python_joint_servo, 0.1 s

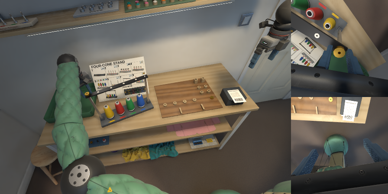R joints 148 49 -119 118 -51 90 -120, 579 -211 424, 0 0 -100, 0 -100 0, 110. L joints 111 49 -105 56 100 -98 -155, 933 614 301, 0 0 -100, -33 94 0, 33. Torso joints 574. Base. Camera 271 464 855, 64 -19 -75, -39 -91 -11
right.servo_j([2.578, 0.852, -2.080, 2.061, -0.895, 1.564, -2.103])
right.gripper.move(0.110)
left.servo_j([1.943, 0.859, -1.827, 0.981, 1.753, -1.717, -2.699])
left.gripper.move(0.033)
torso.move(0.574)
base.move(0.000, 0.000, 0.000)

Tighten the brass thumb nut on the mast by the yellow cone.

left.servo_j([1.944, 0.856, -1.827, 0.976, 1.754, -1.719, -2.693])
left.gripper.move(0.041)
